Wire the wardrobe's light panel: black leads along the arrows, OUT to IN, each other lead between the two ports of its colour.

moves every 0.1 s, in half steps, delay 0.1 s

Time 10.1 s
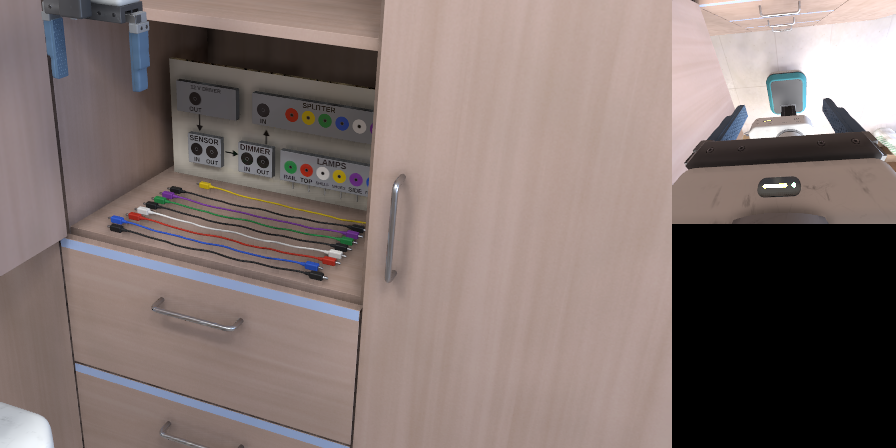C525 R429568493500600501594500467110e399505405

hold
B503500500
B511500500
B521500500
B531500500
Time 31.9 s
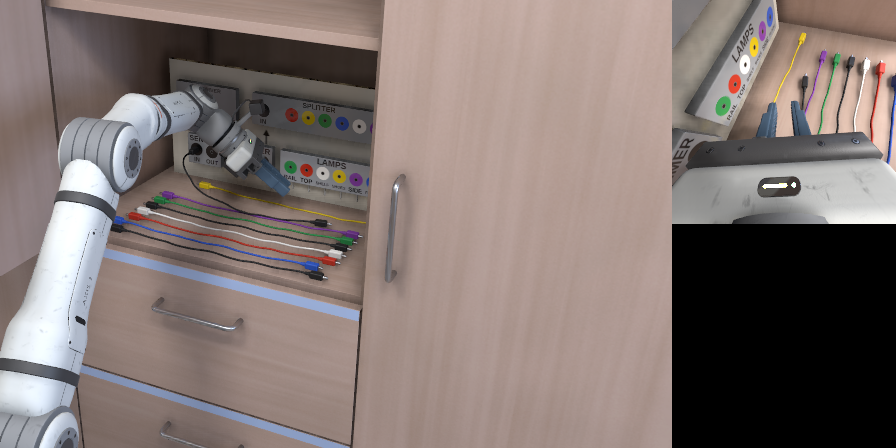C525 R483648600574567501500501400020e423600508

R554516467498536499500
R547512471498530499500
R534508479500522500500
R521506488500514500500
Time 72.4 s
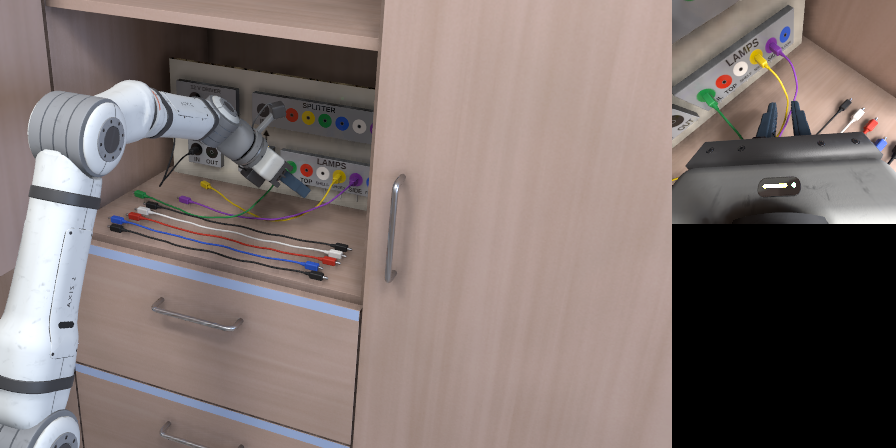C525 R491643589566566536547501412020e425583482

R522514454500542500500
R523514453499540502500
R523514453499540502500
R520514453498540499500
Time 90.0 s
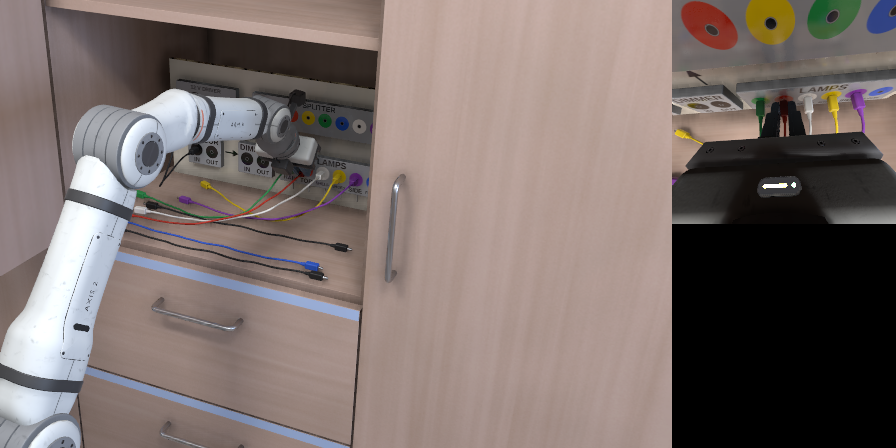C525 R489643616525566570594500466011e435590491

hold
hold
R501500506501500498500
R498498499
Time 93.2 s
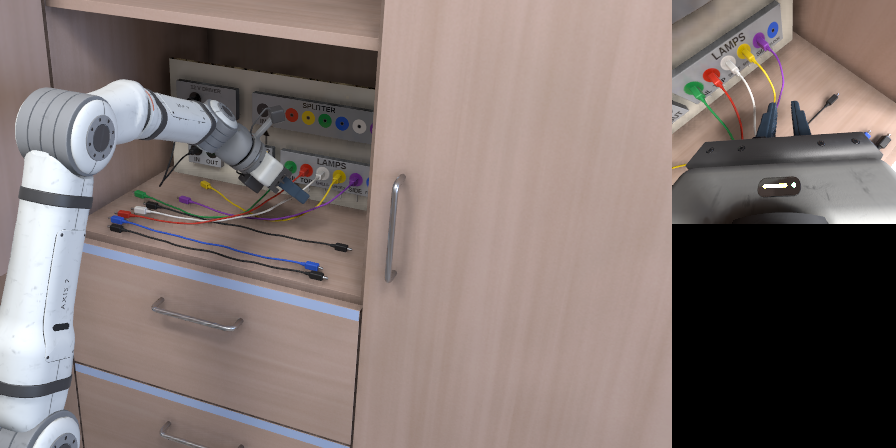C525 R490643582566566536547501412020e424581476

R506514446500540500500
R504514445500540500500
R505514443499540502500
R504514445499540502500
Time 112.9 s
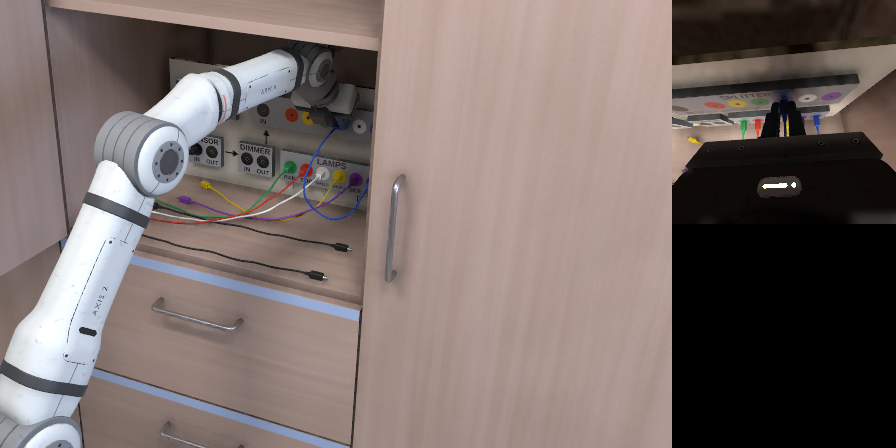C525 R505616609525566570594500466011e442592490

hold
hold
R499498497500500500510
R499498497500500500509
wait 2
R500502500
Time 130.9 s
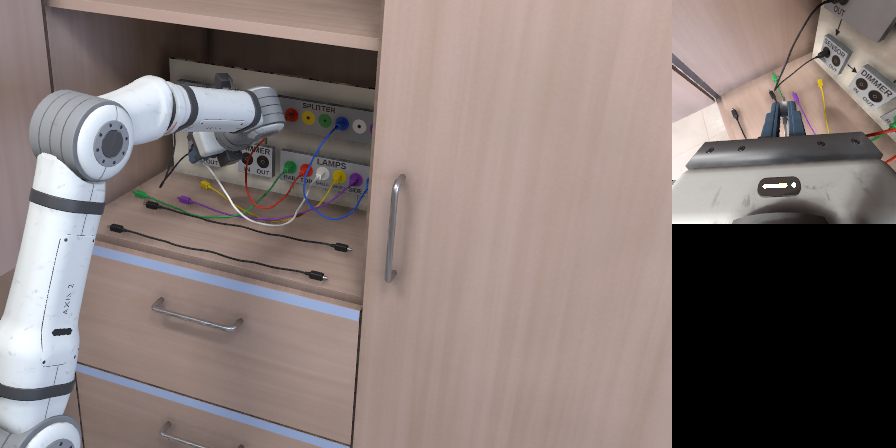C525 R443627587445557561574499567011e430580473

R592456500503540502500
R593458503502540501500
R593460503500540500500
R593462503498540499500
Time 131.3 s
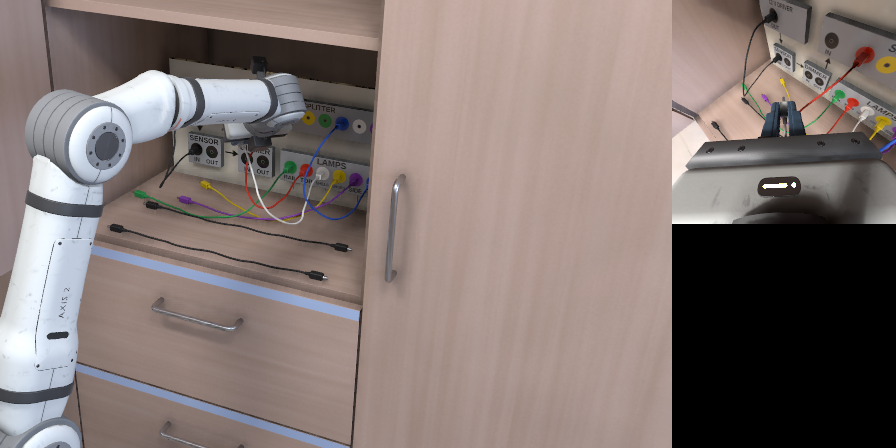C525 R462618588465555576591500543011e430579468

R593466503497540498500
R591472505497540498500
R590480506494540498500
R586488509493540500500
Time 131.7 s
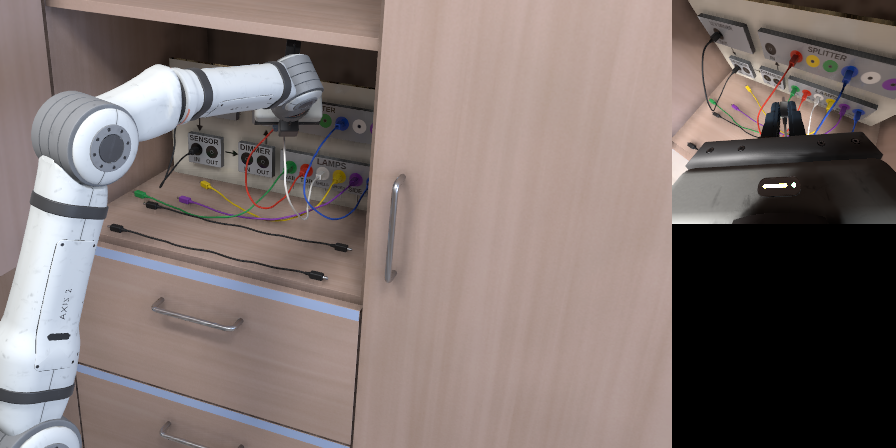C525 R482611589488557581599500515011e432579467

R582498515491540499500
R580510521491540499500
R577518526490538500500
R572524530490536500500
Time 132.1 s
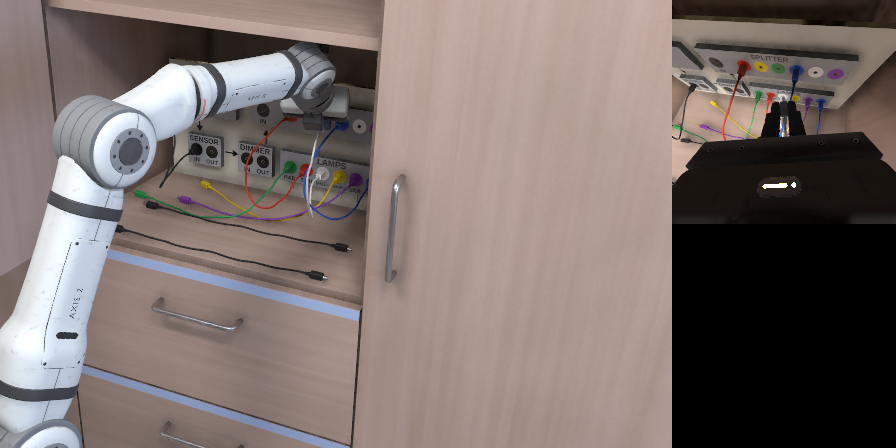C525 R499611593511562577599500486011e436582473

R561522535492530502500
R547518537494522501500
R531510533497512501500
R515504525
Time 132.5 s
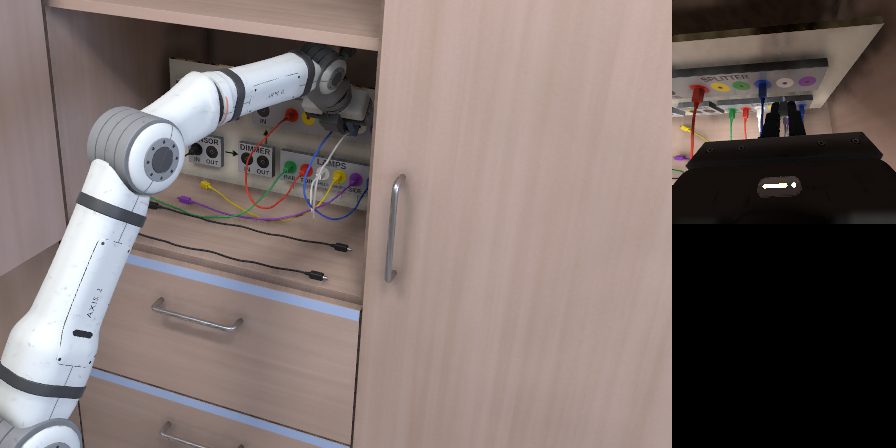C525 R511616600525567570594499467011e443588483

R505498511
hold
hold
hold
R501500506
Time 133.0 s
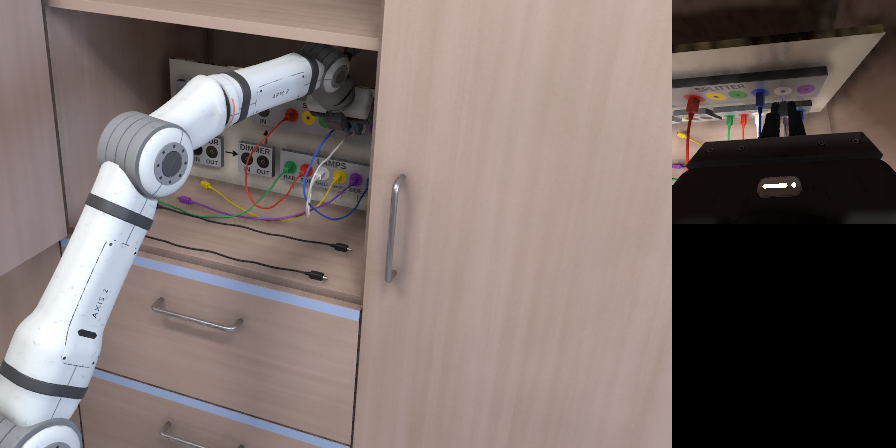C525 R512616603525567570594499466011e445591487

R502500511502500501500
R506500516
R506500516
R506502516
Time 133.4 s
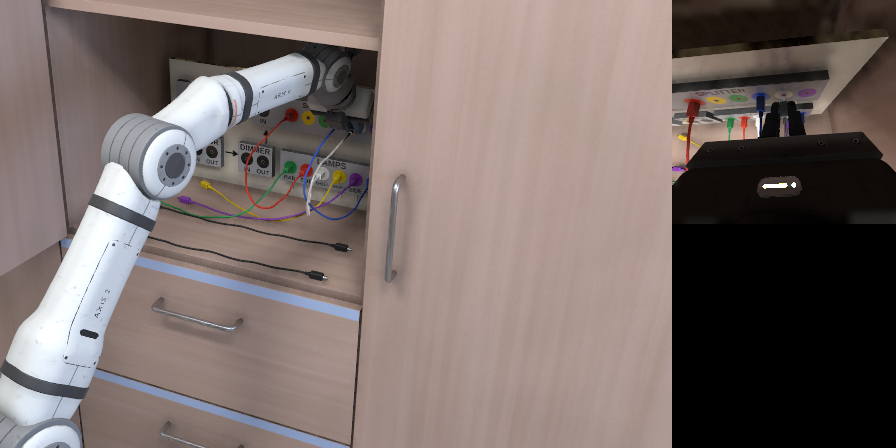C525 R513616605525566570594500466011e446592488

R506502516
R504502515503500499500
R504502512
R504502512
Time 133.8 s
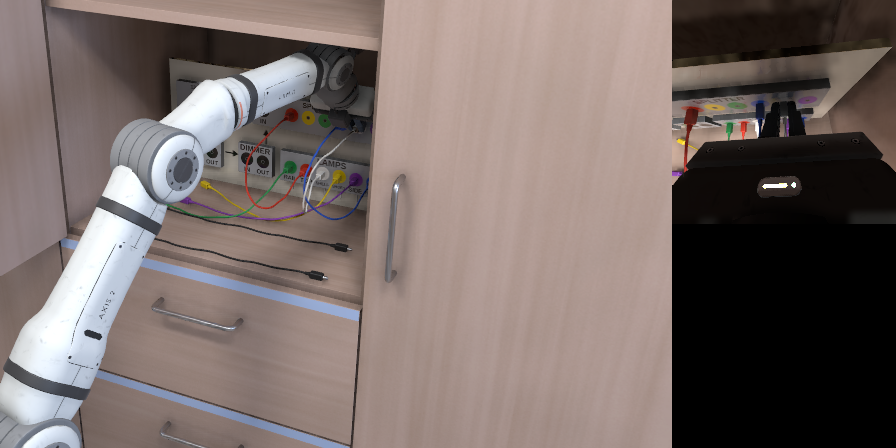C525 R514616607525566570594500466011e447594491

hold
hold
R501500506
R500498500500500500500
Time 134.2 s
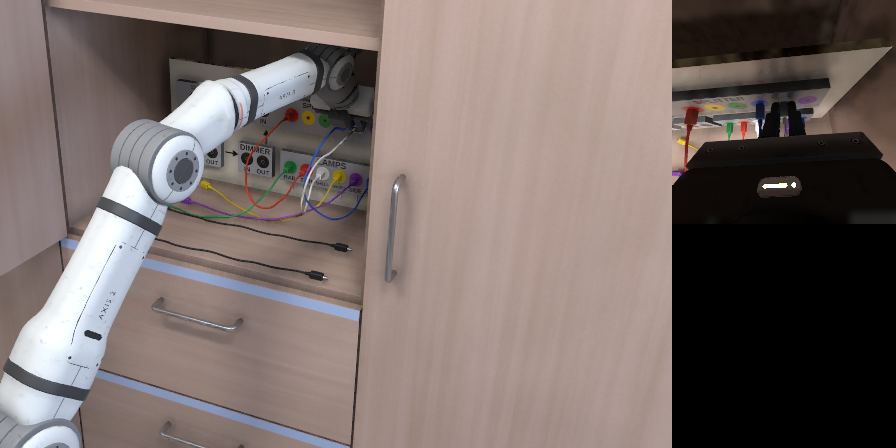C525 R514616607525566570594500466011e447595491

hold
R498498499
hold
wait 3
R498498499500500500510
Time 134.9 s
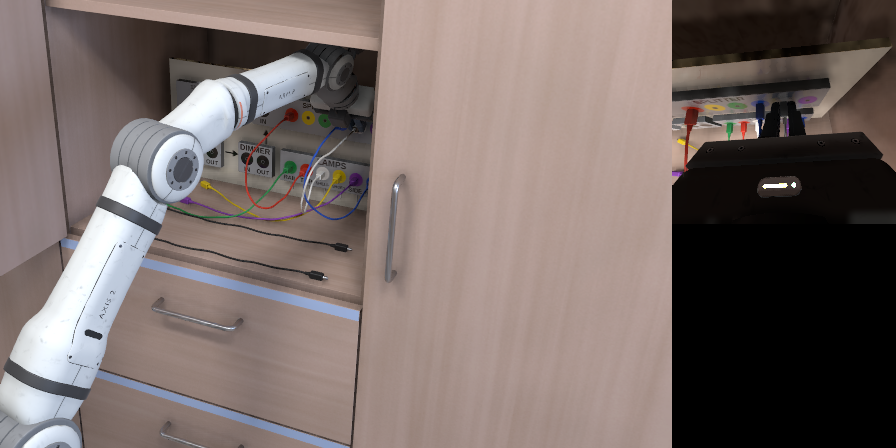C525 R514616607525567570594500466011e447594491

R498498499500500500509
hold
hold
hold
hold
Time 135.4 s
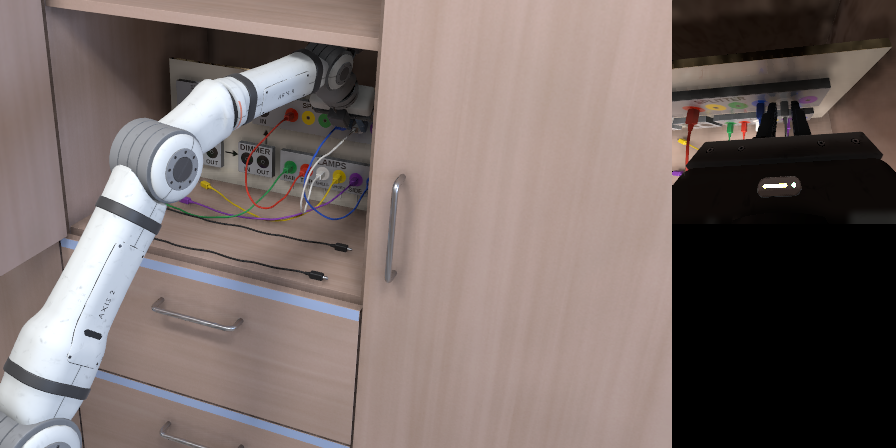C525 R514615607525567570594500466020e447594491

R501494496503500499500
R497486491507500497500
R493476483513500495500
R484470477516498494500
R462474474513492495500
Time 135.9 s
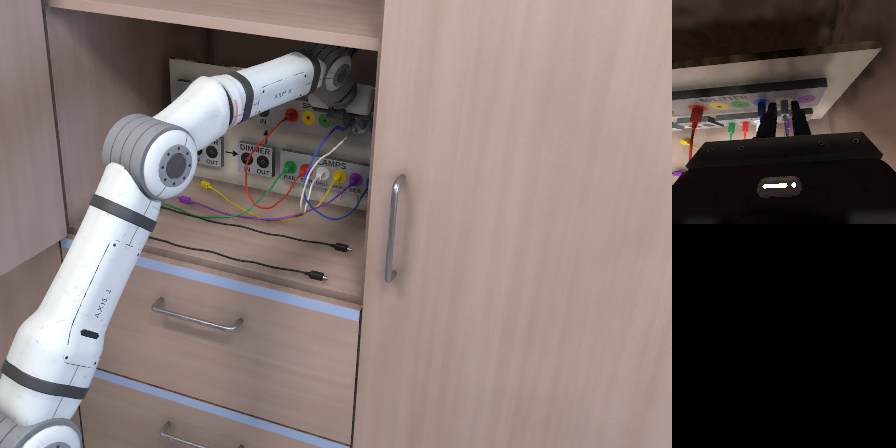C525 R513613605526562574594500466020e445591487

R437482476508484496500
R407492477504476498500
R391500478498470499500
R380508480496466499500
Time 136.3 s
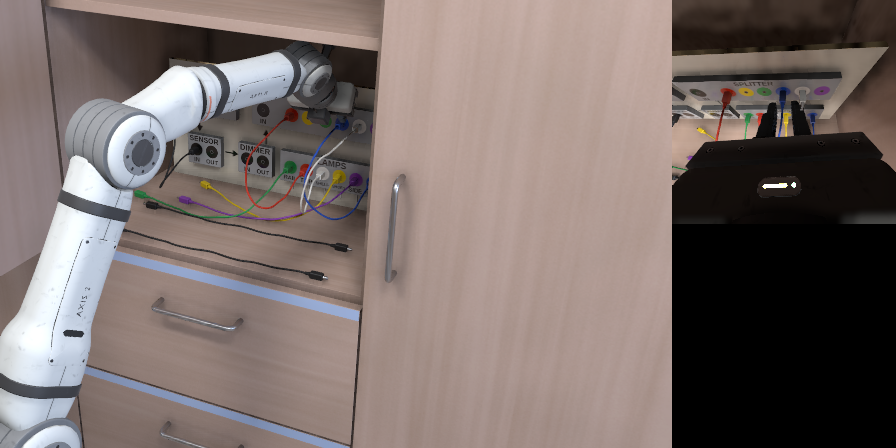C525 R500609600520556580597499476020e437583476

R378514484496466499500
R378518486496464499500
R379520489496464499500
R382526491496464499500
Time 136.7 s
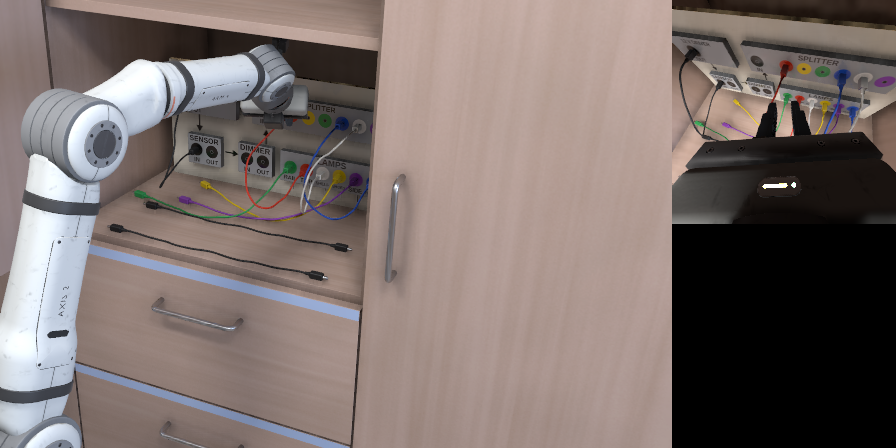C525 R475612596501558581600498501020e428579468

R382530491496464499500
R382534491496464499500
R384536493496466499500
R385540494497468501500
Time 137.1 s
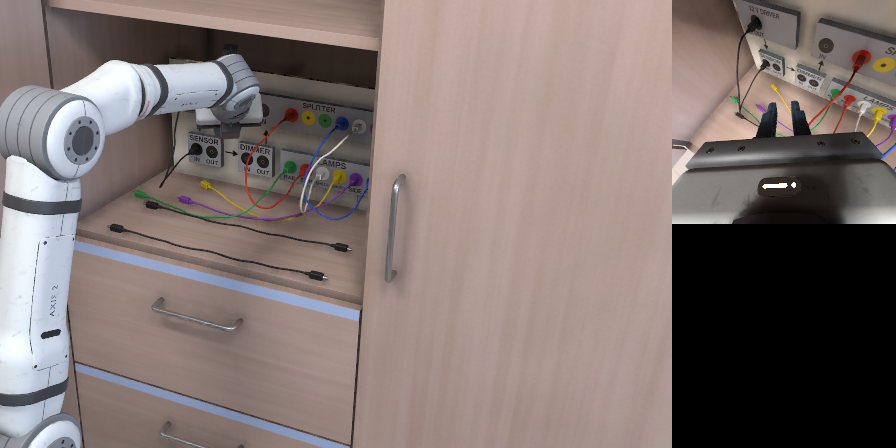C525 R450618594481561577596497526020e423577464

R387542495497468501500
R389544496496466499500
R392548501496464499500
R403554511496462499500
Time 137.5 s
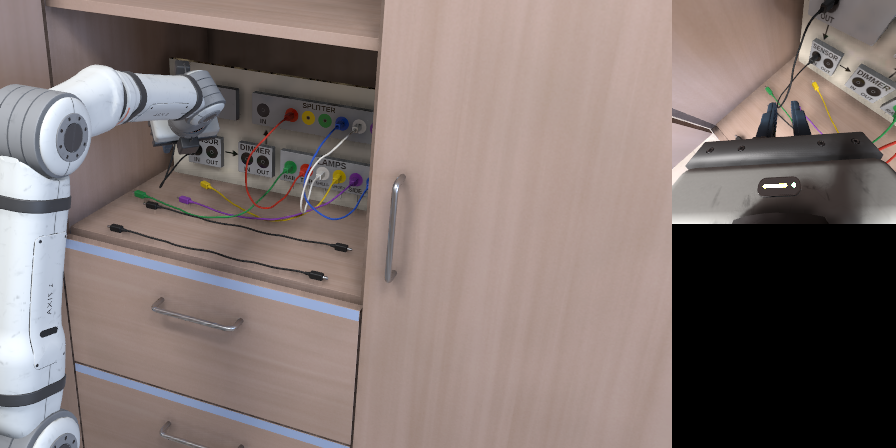C525 R426627592464563569587497548020e419576464

R418556521498462499500
R440560534497460501500
R463560547496460499500
R490560564496460499500
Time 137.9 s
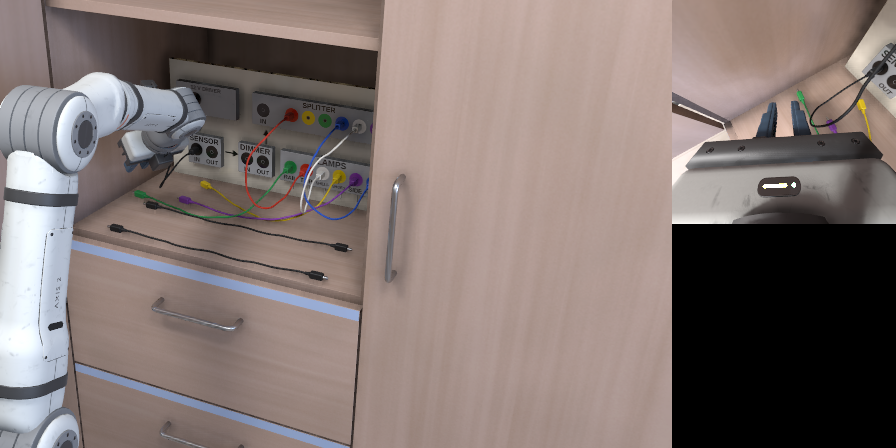C525 R409637595449564557573497568020e420580476

R508556569497464501500
R517544556497472501500
R514528539500482500500
R507510517501492498500
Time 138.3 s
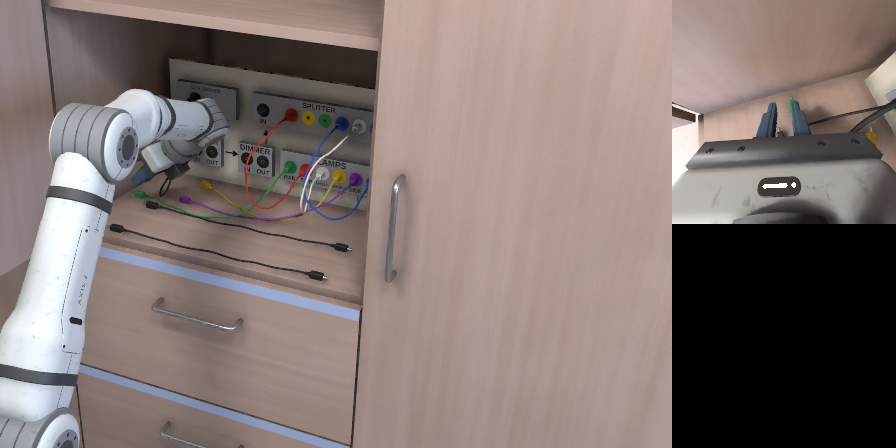C525 R408650608436566539552500586020e425593498

R504504505
R500500500500500500500
hold
hold
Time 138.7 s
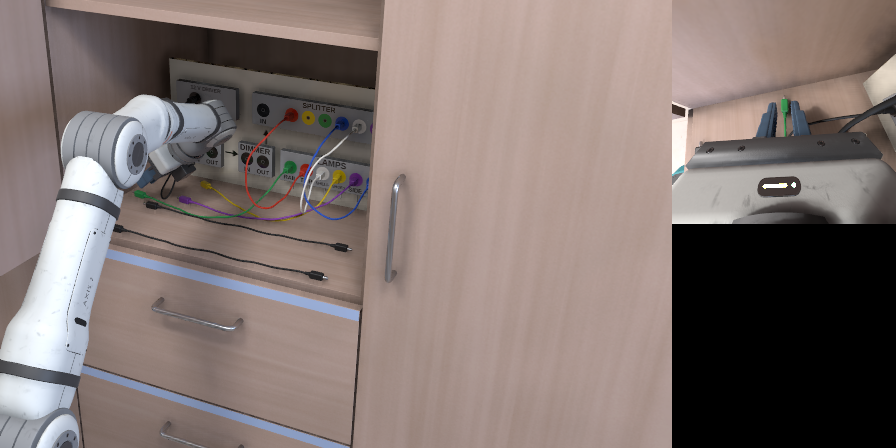C525 R409652611434567535546499589020e427596502

hold
R494506501500506500500
R489516505500510500500
R487524505500510500500
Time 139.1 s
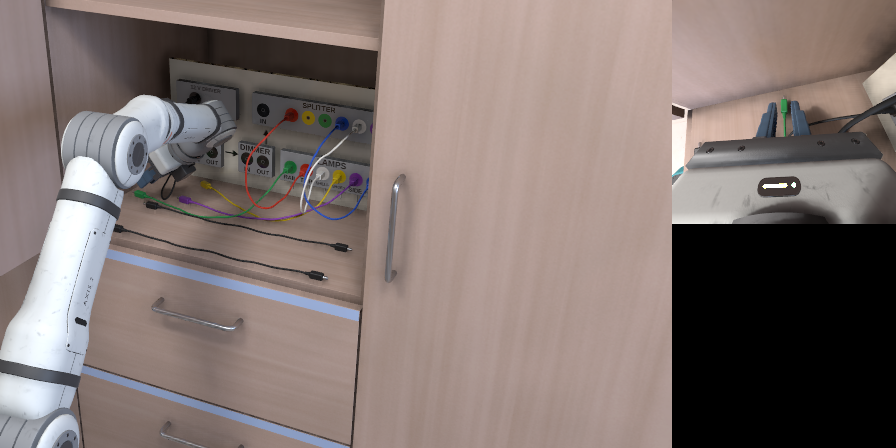C525 R409653612435567536548499588020e426596502

R488530506500510500500
R489526505
R493516503
R497508501
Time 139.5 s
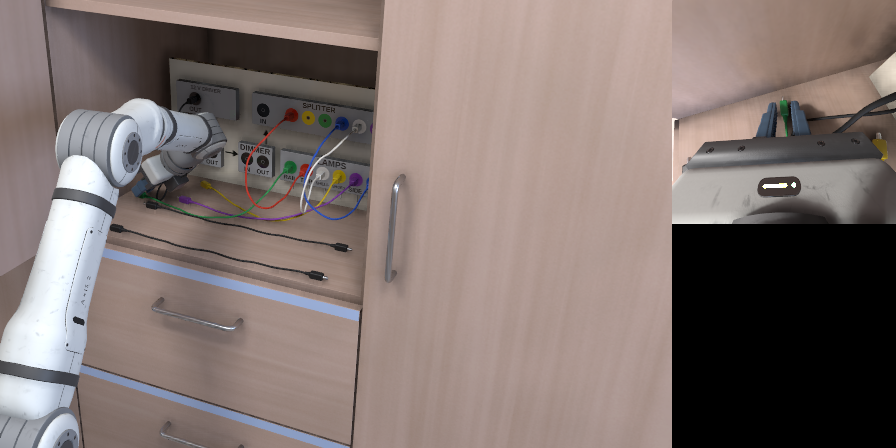C525 R406658613437567540553500585020e425595502

hold
hold
R500498500500500500480
hold
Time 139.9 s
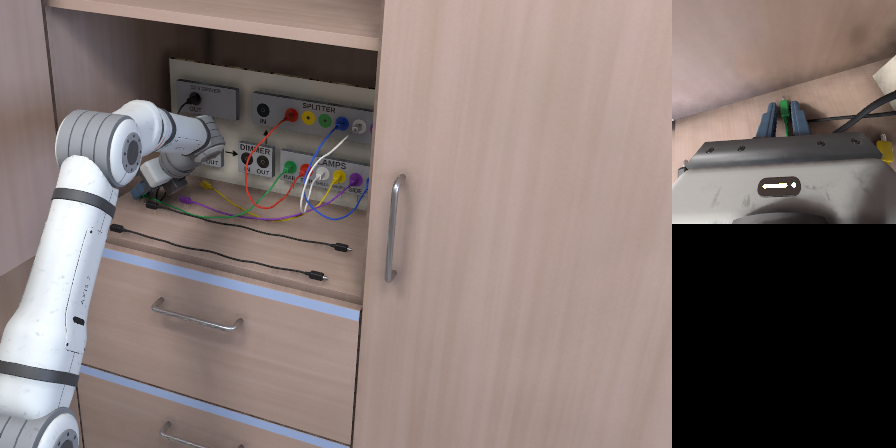C525 R406659613437567540553499585020e425595502

hold
hold
hold
hold
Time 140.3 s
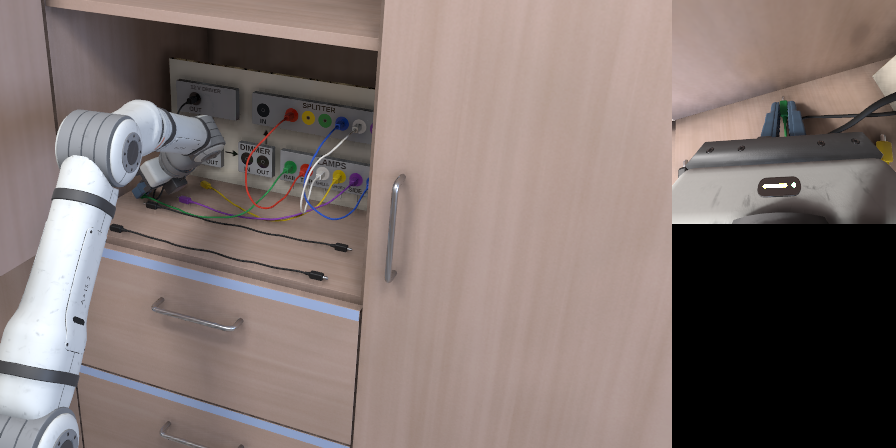C525 R405659613437567540553499585011e425595502

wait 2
R499488497
R499472494502502501500
R494446484503510502500
R490426472504516505500
R489412456505524506500
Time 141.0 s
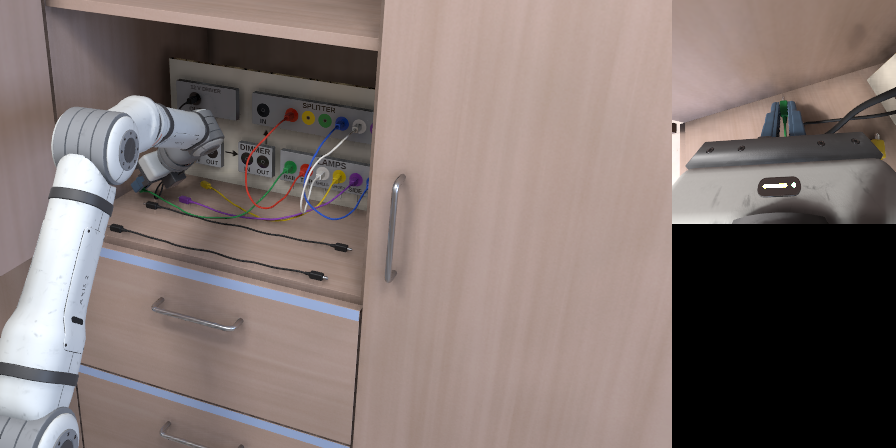C525 R405653612438565543556499583011e424592498

R495408451507530507500
R510410451507536507500
R528418459507538507500
R554432471507538507500
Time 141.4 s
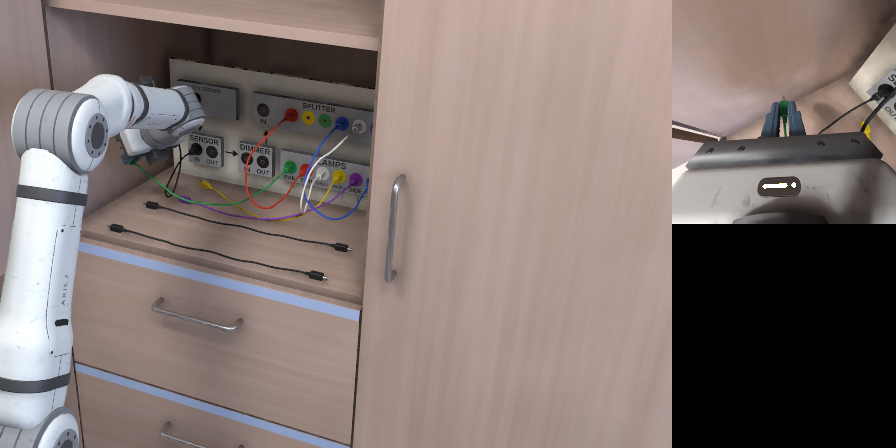C525 R405635602445560558572499569011e420581479

R574442481507538505500
R593450492505538503500
R605454495503536502500
R613460498502536501500
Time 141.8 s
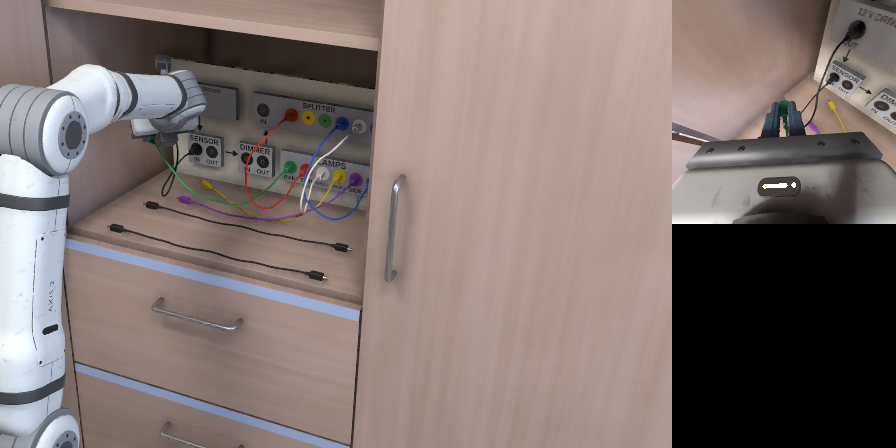C525 R419621598461555574588500547011e419577465

R616464497501536498500
R616466497498536499500
R619468497498536499500
R618476499496538499500
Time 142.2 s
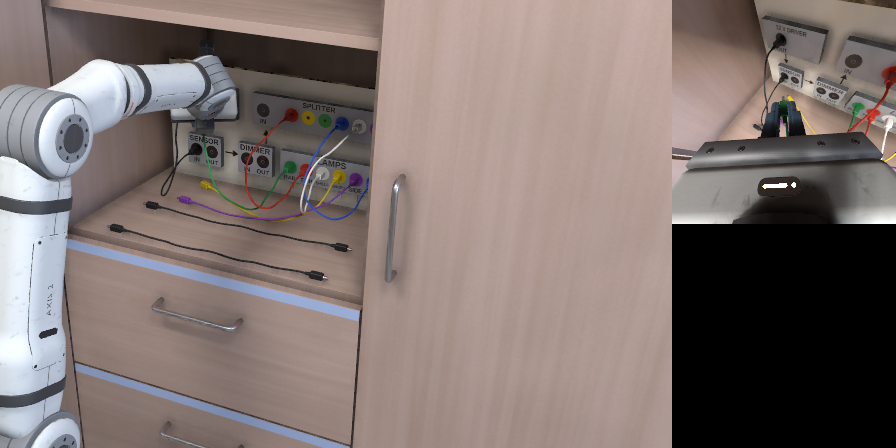C525 R444613597481554582597500522011e421576463

R618482499491538499500
R616492505488540499500
R614504511490540500500
R610516520490538500500
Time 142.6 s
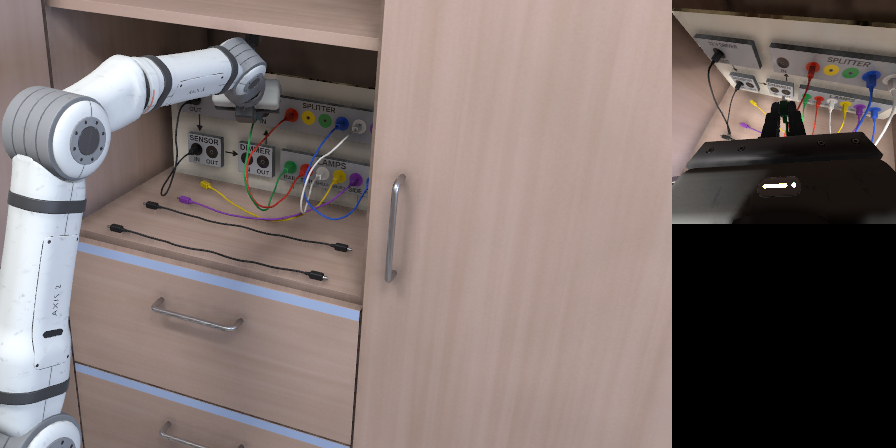C525 R469609597504559581600500495011e425578467

R604524526489534502500
R587526533489526502500
R564520537493520500500
R538512533
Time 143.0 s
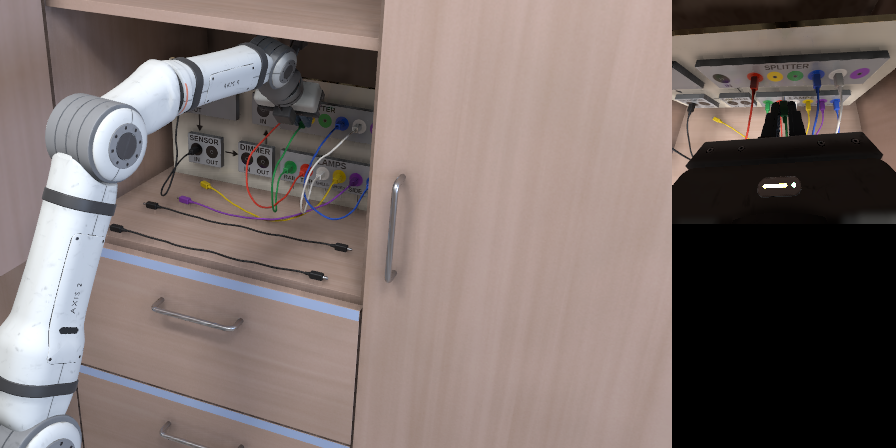C525 R490614603522565573596500471011e433584479

R517504524500504500500
hold
hold
hold
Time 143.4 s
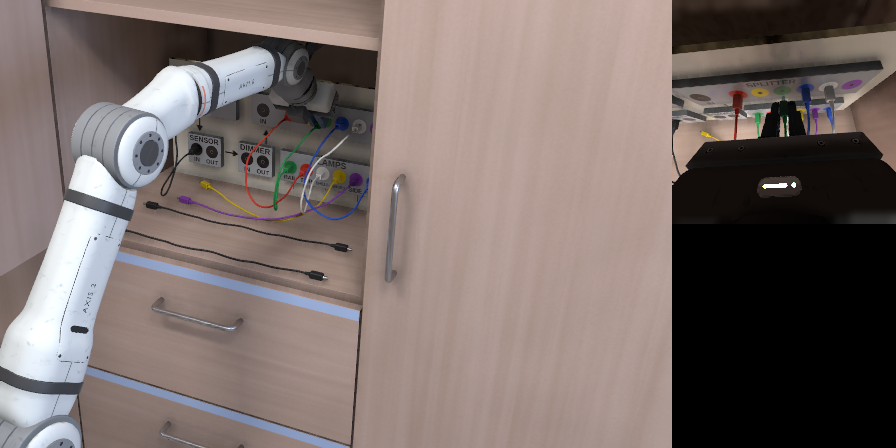C525 R496615608525566570594500466011e437588486

R500500500
hold
R503500507
R504500512
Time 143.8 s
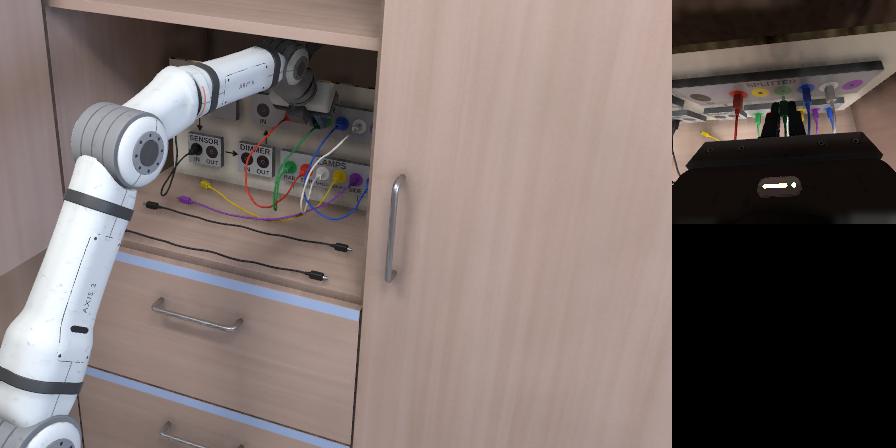C525 R496615608525566571594500466011e437588486

R506502516
R506502516
R506500516
R506502516
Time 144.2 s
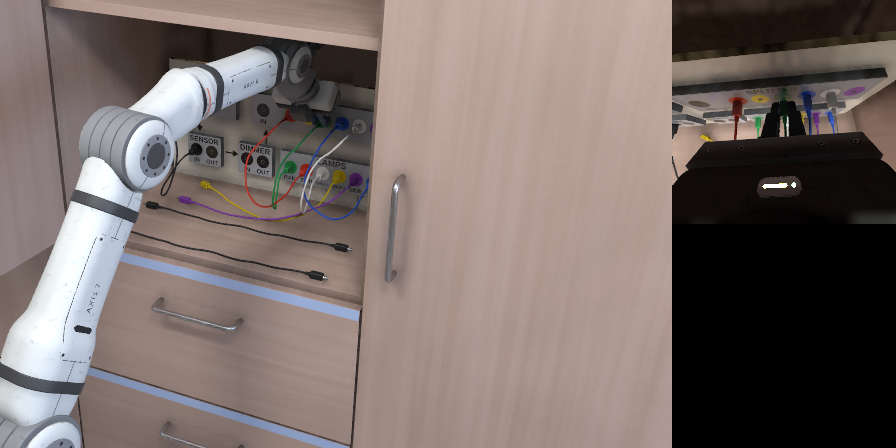C525 R497615611525566570594500466011e438590489

R506504516503500499500
R505504513
R505504513
hold
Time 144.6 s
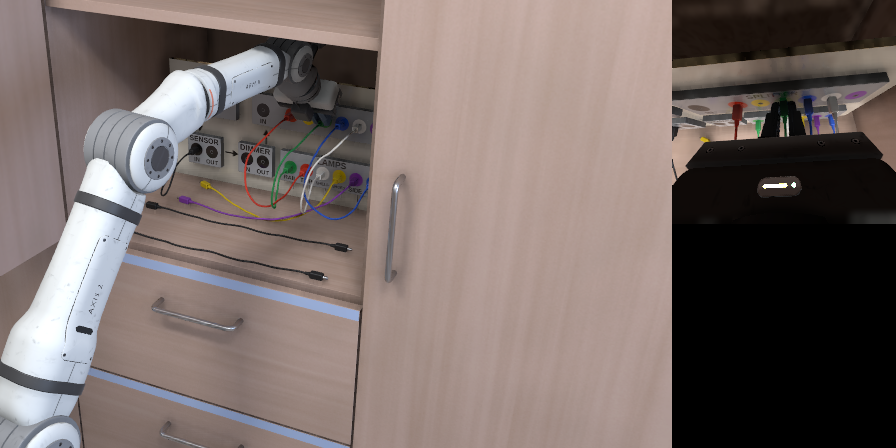C525 R497615613525566570594500466011e439591491

hold
R503502507501500498500
R500500500
R500500500500500500500
hold
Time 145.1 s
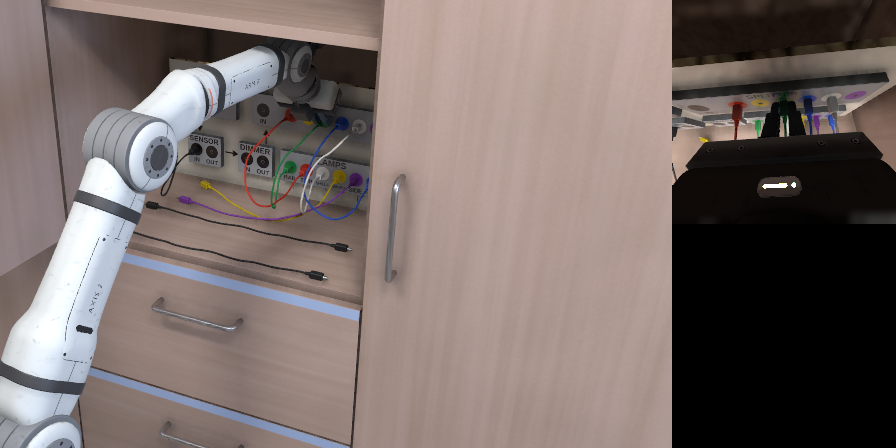C525 R497615613526566571594500466011e439591490

hold
R500500500500500500510
R500500500500500500509
hold
hold
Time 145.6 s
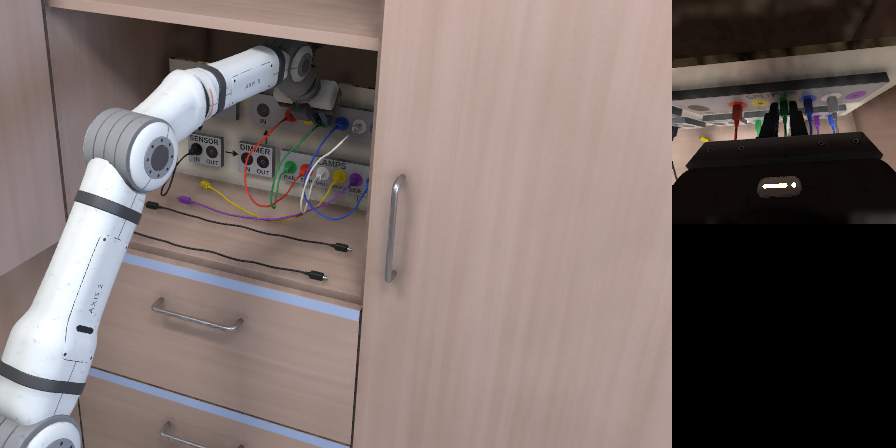C525 R497615613525566570594500466014e439591491

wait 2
R498494496503500499500
R497490493506500499500
R495480487509500497500
R490476483512498494500
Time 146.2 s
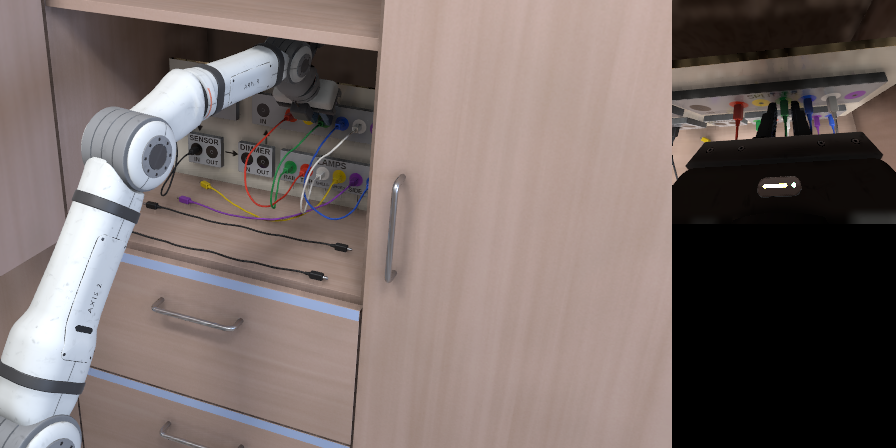C525 R497614612526565572594500466020e438590489

R475472480513492495500
R459476482511486495500
R440484485507476497500
R420492489501468498504
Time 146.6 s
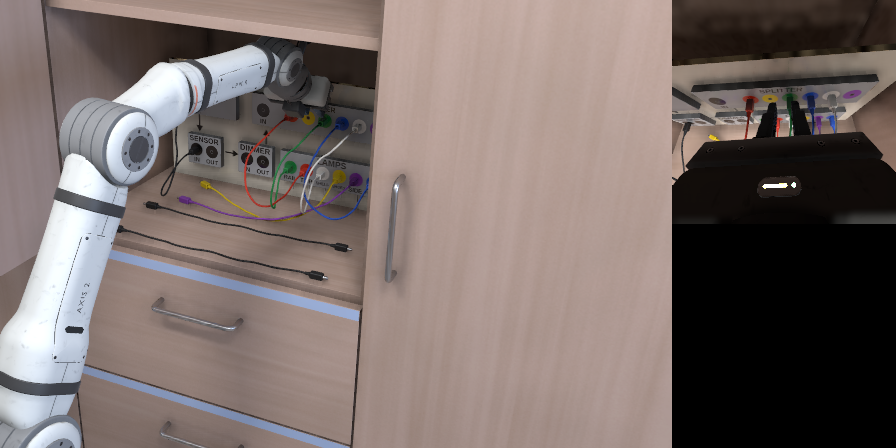C525 R492609608524558578596500471020e434585481

R411498492498464499500
R408504492497462498500
R411516495496460499500
R414522494496460499500
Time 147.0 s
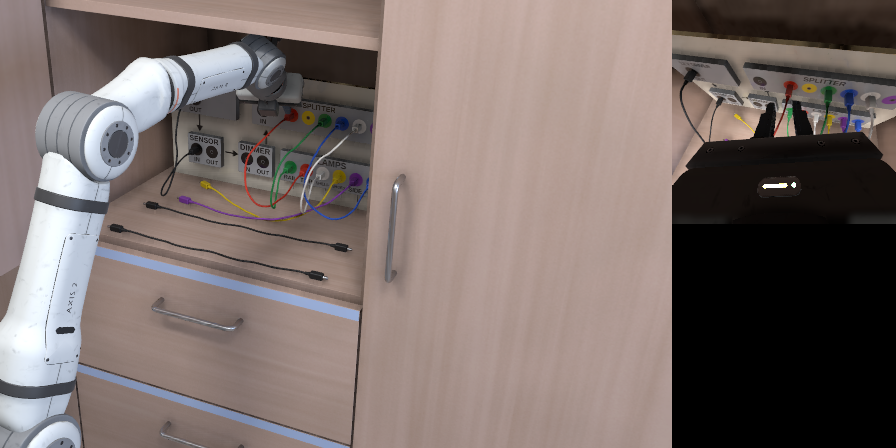C525 R474609606505557582600498495024e430581475

R420534496494460498500
R426544495494458498500
R432556497494458501500
R438566498494460501500
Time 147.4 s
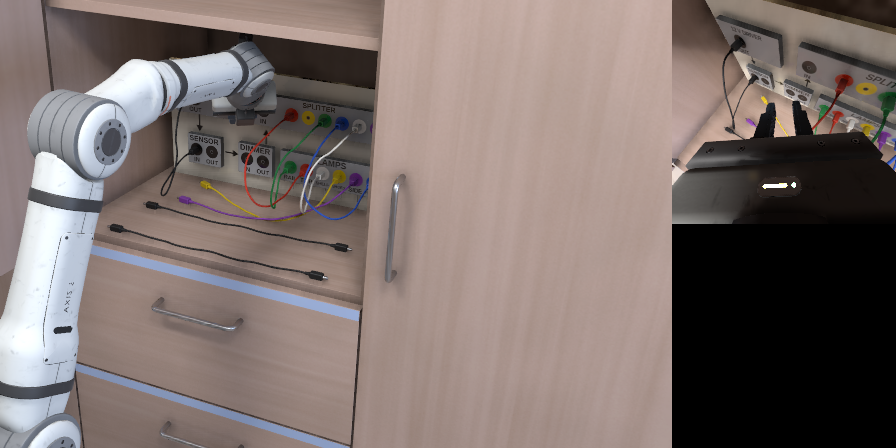C525 R457616605482561577597497525024e428581475

R443574497496460499500
R451580498496460499500
R455586498496460499500
R460586499494460498500
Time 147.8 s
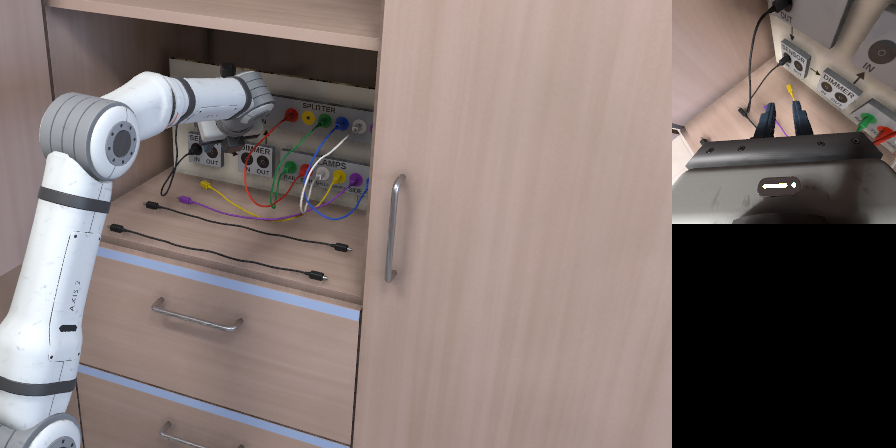C525 R445631604461563567585498552024e430584481

R467578499496464499500
R474566499496470499500
R480548498498478499500
R487530498498486499500
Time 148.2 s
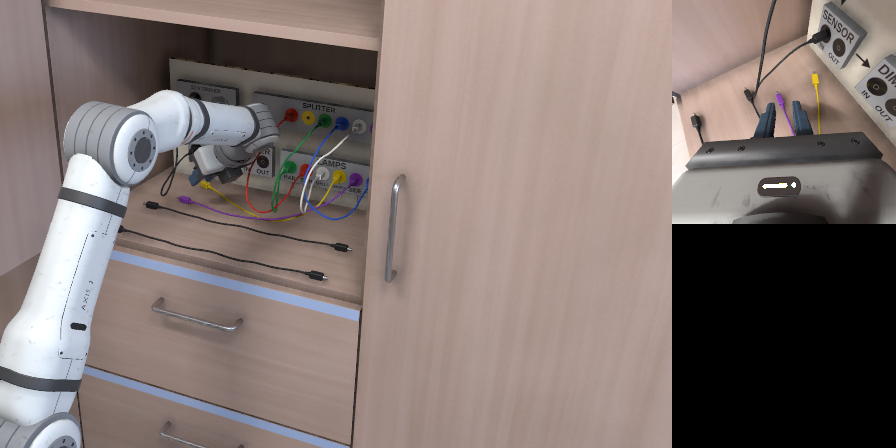C525 R437648604446566552569499572024e433589490

R494514498
R499504502500498500500
R500498500
hold
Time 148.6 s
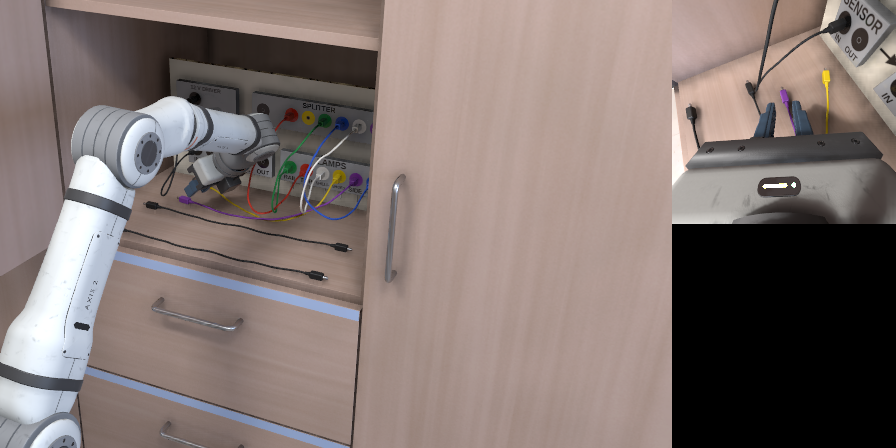C525 R436652604443566548564499577024e434591493

hold
hold
R484508513
R470516526498498499500
R467524531
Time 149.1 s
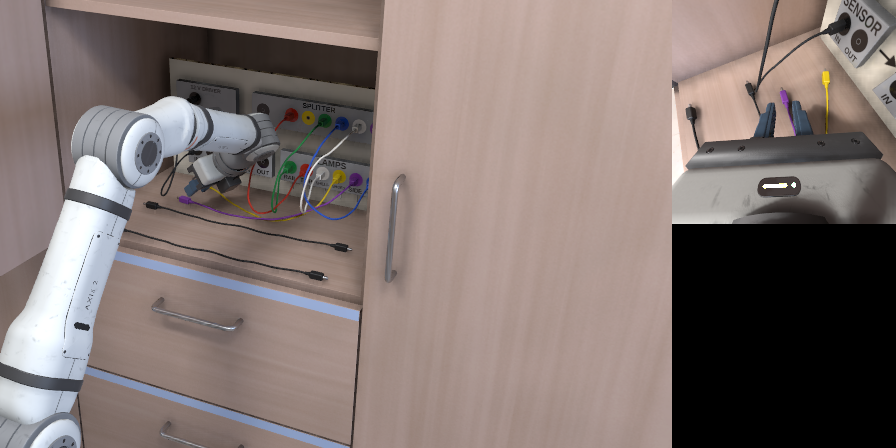C525 R435652605443566548564499577024e434591493

R474528523
R485526511
R495522504
R500512500
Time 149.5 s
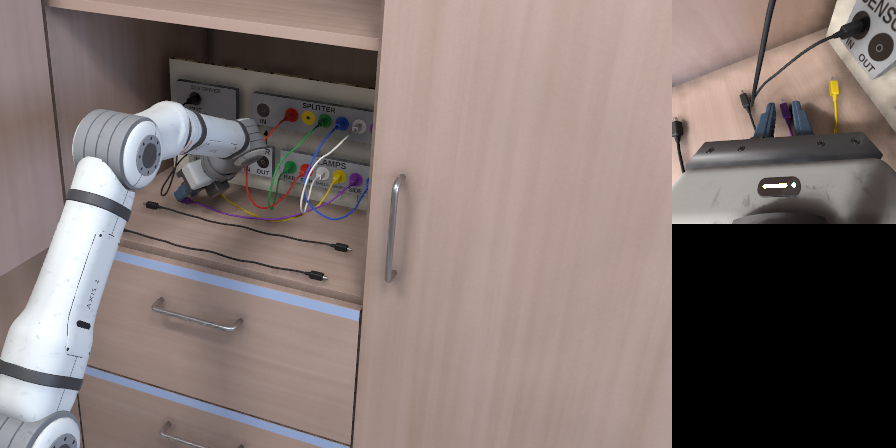C525 R429658610443567547563499577024e433594498

hold
hold
R501500498500500500476
hold
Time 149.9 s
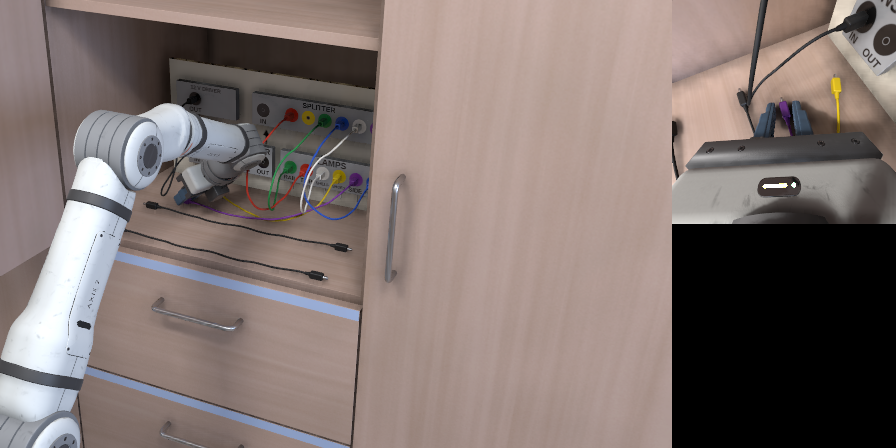C525 R429659610443567547563499577024e433594498

hold
hold
hold
hold
R506494495
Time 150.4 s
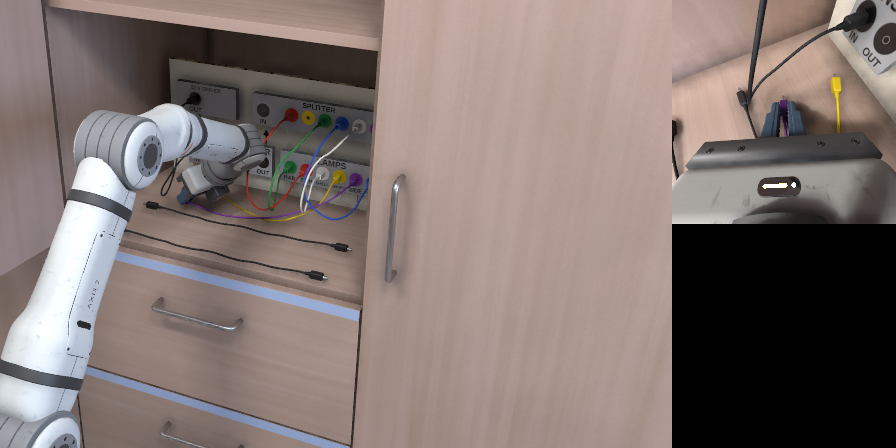C525 R429659610443567547563499577011e433594498

R515486489
R525472478502502501500
R535456471501506503500
R541434465502512504500
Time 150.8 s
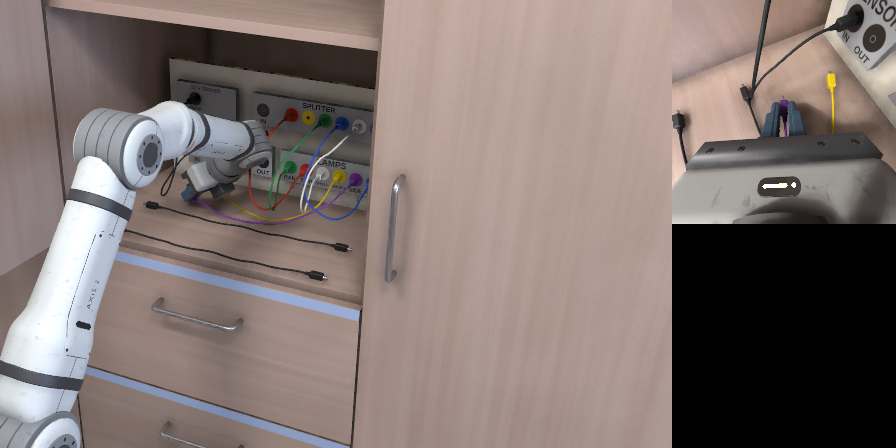C525 R433656606443566548564499577011e433593496

R545418463505518506500
R547406464507524507500
R550400466510530507500
R555404470510534507500
